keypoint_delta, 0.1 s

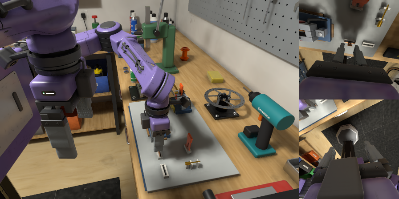R -134 247 275, 0 100 0, -1 0 -100, 94. L 19 461 449, 0 100 0, 20 0 -98, 30. Base. Camera 527, 0 55 83, 100 1 0

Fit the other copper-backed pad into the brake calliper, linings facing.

R500500500 L500507500 B500500500
